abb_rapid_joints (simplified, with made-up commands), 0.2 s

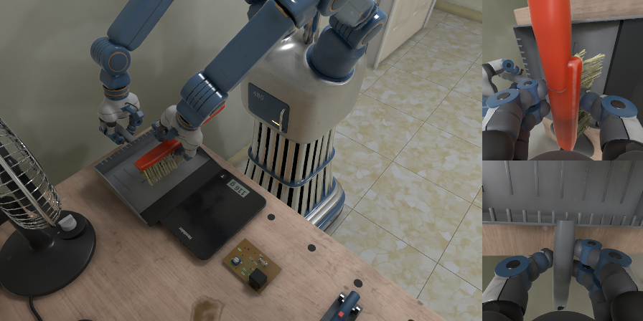R joints -23 62 -34 68 14 48 -6, 634 -116 954, 16 2 -99, 98 7 16, 16, tips 0 -20 115, 15 19 117, -15 19 117. L joints -4 47 -2 82 16 45 -95, 586 58 1005, 12 -50 -86, -4 86 -51, 29, tips 0 25 115, 15 -25 117, -15 -27 116. Torso joints 216. Camera 888 606 1617, -46 -48 -75, -71 70 -1
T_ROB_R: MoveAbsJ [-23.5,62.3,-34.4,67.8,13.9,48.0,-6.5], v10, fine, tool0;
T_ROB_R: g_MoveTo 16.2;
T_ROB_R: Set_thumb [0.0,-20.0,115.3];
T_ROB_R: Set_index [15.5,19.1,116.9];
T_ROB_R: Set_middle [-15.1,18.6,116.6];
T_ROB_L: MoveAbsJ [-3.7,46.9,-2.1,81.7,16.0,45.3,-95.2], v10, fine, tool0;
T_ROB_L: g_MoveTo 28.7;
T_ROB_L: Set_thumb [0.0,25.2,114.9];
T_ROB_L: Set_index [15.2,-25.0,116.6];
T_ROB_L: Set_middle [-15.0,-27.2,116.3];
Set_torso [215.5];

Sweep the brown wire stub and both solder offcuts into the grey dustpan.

T_ROB_R: MoveAbsJ [-22.5,62.1,-33.6,68.0,14.5,47.5,-7.1], v30, fine, tool0;
T_ROB_R: g_MoveTo 1.5;
T_ROB_R: Set_thumb [0.0,-3.3,104.9];
T_ROB_R: Set_index [15.3,4.9,109.3];
T_ROB_R: Set_middle [-15.3,6.1,109.3];
T_ROB_L: MoveAbsJ [-3.6,46.6,-3.5,81.7,16.7,42.9,-92.3], v100, fine, tool0;
T_ROB_L: g_MoveTo 14.0;
T_ROB_L: Set_thumb [0.0,18.1,111.9];
T_ROB_L: Set_index [14.6,-18.0,114.1];
T_ROB_L: Set_middle [-14.4,-20.7,113.8];
